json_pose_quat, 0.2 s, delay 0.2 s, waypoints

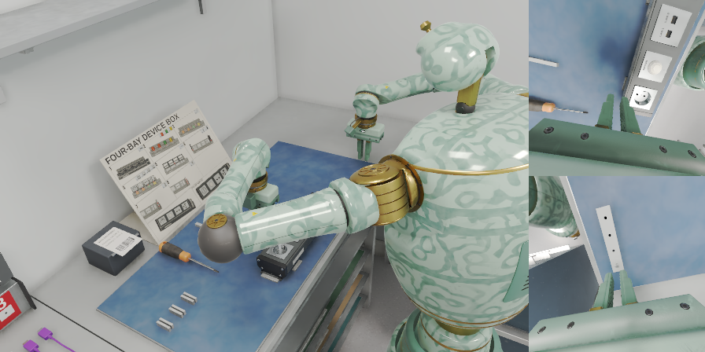R 521 -149 80, 1 0 -100, 90 43 0, 13. L 403 337 125, 0 -1 -100, -90 -43 0, 13. Base. Camera -416 778 904, 72 -41 -56, -54 -84 -8
{"right": {"position": [0.521, -0.149, 0.080], "rotation": [0.004, 0.533, 0.846, 0.000], "gripper": 0.013}, "left": {"position": [0.403, 0.337, 0.125], "rotation": [0.003, 0.846, -0.533, 0.000], "gripper": 0.013}, "base": [0.000, 0.000, 0.000]}

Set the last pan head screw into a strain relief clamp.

{"right": {"position": [0.521, -0.149, 0.046], "rotation": [0.002, 0.533, 0.846, -0.004], "gripper": 0.022}, "left": {"position": [0.403, 0.338, 0.126], "rotation": [0.003, 0.847, -0.532, 0.007], "gripper": 0.012}}
